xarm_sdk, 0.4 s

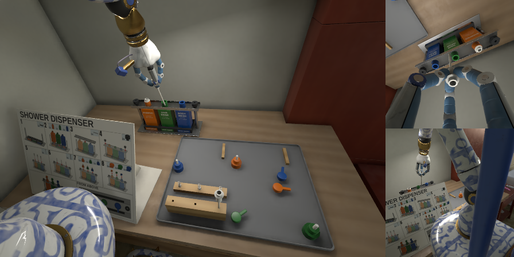R 581 -67 261, 26 1 -97, 79 58 22, 9, tips 0 -9 146, 13 8 146, -11 6 146. Base. Camera 77 -324 538, 71 21 -68, 20 -98 -9
arm.set_servo_cartesian([581.3, -66.6, 261.3, 167.2, 8.2, 124.5])
arm.set_gripper_position(53)
arm.move_thumb(0.0, -8.9, 146.3)
arm.move_index(13.2, 8.0, 146.1)
arm.move_middle(-11.3, 6.5, 146.3)
base.move(0.0, 0.0, 0.0)

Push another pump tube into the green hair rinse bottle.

arm.set_servo_cartesian([601.6, -55.1, 266.6, 165.8, 9.0, 124.3])
arm.set_gripper_position(0)
arm.move_thumb(0.0, -0.9, 143.3)
arm.move_index(3.2, 1.8, 140.8)
arm.move_middle(-0.1, -0.3, 140.1)
base.move(-0.1, 0.1, 0.0)
